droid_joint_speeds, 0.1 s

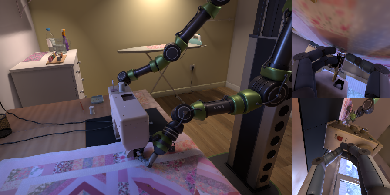R joints 23 33 34 53 -72 -137, 638 -222 66, 14 99 -8, -39 13 91, 0, tips 0 -3 144, 12 5 146, -12 5 146. L joints -9 3 83 -36 -47 -53, 650 147 17, 71 -35 -60, 23 93 -28, 18, tips 0 18 128, 12 -19 131, -12 -14 127. Torso joints 621. Camera 771 707 515, -26 -88 -40, -95 30 -4

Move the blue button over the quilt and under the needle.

[0.00, 0.01, -0.01, 0.00, 0.00, 0.00, 1.00, 0.000, 0.000, 0.000, 0.000, 0.000, 0.000, 0.000, 0.000, 0.000, 0.01, 0.02, -0.06, 0.01, 0.06, 0.03, 0.84, 0.000, 0.000, 0.000, 0.000, 0.000, 0.000, 0.000, 0.000, 0.000, 0.000]
